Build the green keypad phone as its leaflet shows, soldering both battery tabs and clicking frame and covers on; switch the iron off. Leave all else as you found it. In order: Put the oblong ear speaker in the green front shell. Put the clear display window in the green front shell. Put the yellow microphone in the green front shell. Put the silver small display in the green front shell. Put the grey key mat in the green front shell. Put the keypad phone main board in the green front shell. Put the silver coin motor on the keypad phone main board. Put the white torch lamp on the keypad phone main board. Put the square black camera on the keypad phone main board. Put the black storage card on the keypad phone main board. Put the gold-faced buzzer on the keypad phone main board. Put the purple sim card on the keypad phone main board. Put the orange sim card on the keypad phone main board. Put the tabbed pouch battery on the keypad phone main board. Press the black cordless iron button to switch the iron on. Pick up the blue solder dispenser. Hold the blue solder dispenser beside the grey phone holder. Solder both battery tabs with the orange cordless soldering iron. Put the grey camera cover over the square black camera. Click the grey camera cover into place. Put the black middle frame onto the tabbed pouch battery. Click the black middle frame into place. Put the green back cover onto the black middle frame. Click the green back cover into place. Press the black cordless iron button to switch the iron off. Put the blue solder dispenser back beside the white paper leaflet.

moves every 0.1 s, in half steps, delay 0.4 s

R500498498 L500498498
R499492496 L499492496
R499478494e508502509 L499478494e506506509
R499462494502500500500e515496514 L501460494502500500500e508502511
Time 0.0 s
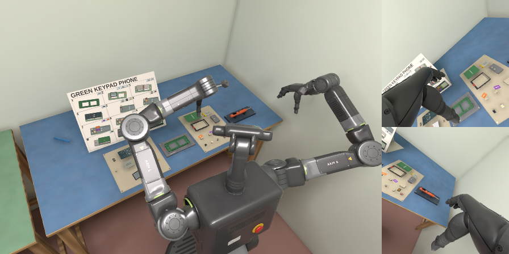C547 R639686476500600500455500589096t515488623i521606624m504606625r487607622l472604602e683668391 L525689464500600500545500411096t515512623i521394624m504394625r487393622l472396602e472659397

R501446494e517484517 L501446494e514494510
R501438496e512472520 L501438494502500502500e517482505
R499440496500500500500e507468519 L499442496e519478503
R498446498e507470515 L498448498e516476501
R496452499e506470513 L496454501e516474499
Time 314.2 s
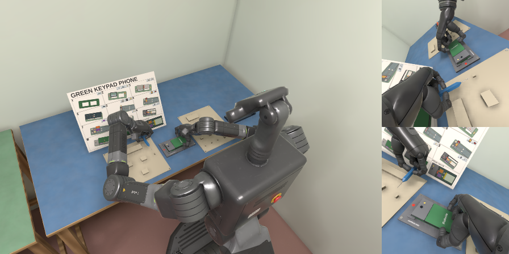C547 R514747458480597486445501584030t516516608i516578608m506545565r490542557l478541552e613723455 L468743454500600500421500439001t518465606i518442608m506455563r490457556l478458551e459710368

Rt500499500m500500506r500497503
Ri500501500m500500506r500499506l501498503
Ri499501500m500500505l501498503 Lt500495498i501507496
R502498501501500498500t500502496i500498496m500499504r500501505l500499505
R502498501504502493500t501504496i501495496l500500504
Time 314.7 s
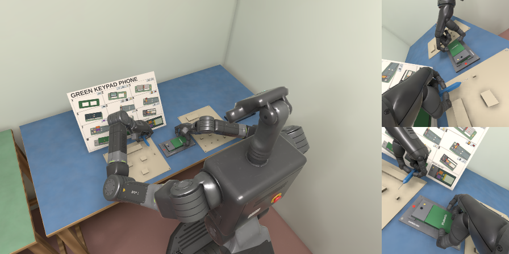C547 R514745458480597486445501584033t516514610i516580611m506544567r490541559l478541553e613722455 L468743454500600500421500439001t518465606i518442608m506455563r490457556l478458551e459710368

R500498500509502487500t500504497
R500504500t500504499i500496500
R500510500t500502500i500498500e491494506
R502514501501500498500t500504499i500496499m500500497r500500498l500500498e501498503
R503512499t500501500i500499500m500501500r499500500l501500500
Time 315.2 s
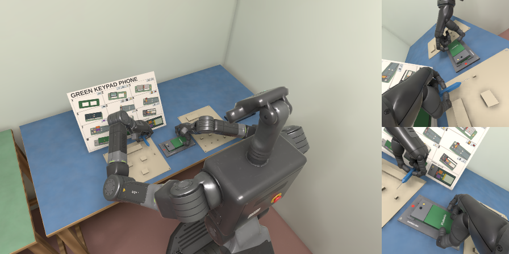C547 R514745458482598487446501584029t516516607i516577608m506543574r490540566l479539559e612722455 L468743454500600500421500439002t518465606i518442608m506455563r490457556l478458551e459710368

R503514499t500502500i500497500m500500499r500500499l500500499
R502518497t500503500i500497500m500500497r500500497l500500498
R502524497l501500497
R502530497i500497500m500500497r500500497
R503530499t501503500m500500497r500500497l501501498
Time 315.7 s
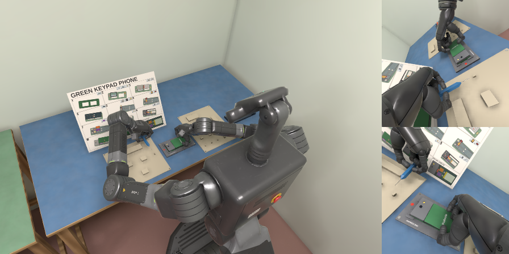C547 R514748458486599490446501584023t516520606i517573607m506544573r490540565l479539559e610721456 L468743454500600500421500439002t518465606i518442608m506455563r490457556l478458551e459710368

R502526501m500500497l500500498
R502518501t501501501i500500501r500501498l500501498
R502508501r500501500
R502496501t500499502i500501502m500500501l500501501
R502486501m500500503r500500502l500500502
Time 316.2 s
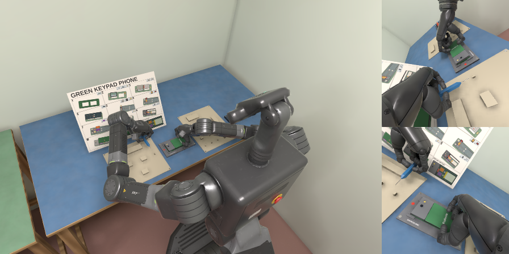C547 R514748458485598490446500584020t516522605i517571606m506544569r490540561l479539556e610722455 L469743453500600500421500439002t518465606i518442608m506455563r490457556l478458551e459710368

R503476499r500500502
R502472497t500498500i500502500m500500506r500500502l500500502
R502474497t500499500r500500502l500500502
R501482498
Rr499500502l500500502
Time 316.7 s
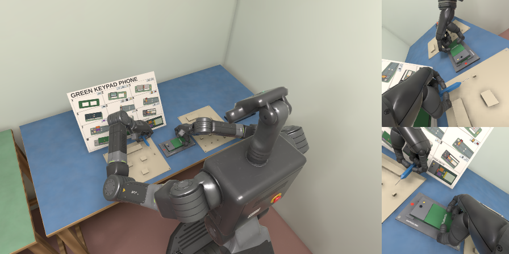C547 R514747458486599490446501584020t517522606i517571608m506544569r490541561l479540555e610722456 L468744454500600500421500439002t518465606i518442608m506455563r490457556l478458551e459710368

hold
Rr500500502
R506494502l500499501
R521480509r500499501
R541470522
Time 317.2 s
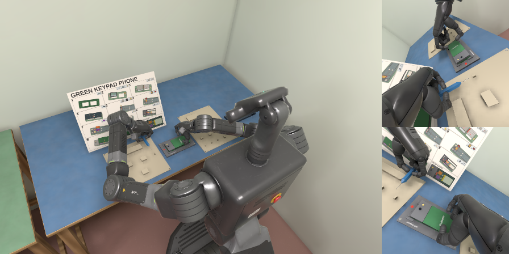C547 R514743458486599490446501584022t517521606i517573607m506544574r490541564l478540558e608721457 L468743454500600500421500439002t518465606i518442608m506455563r490457556l478458551e459710368

R567472540l501500500
R590484552
R605494559
R607498559e624460505
R608498562e624450501
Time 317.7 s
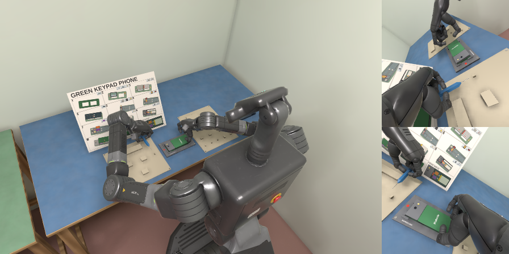C547 R519739461486599490446501584022t517521606i517573607m506544574r490540566l478539560e611719458 L468743454500600500421500439002t518465606i518442608m506455563r490457556l478458551e459710368

R607496563e624442493
R608498562e618436484
R606498561e611428480
R608498562
R605496562502500501500
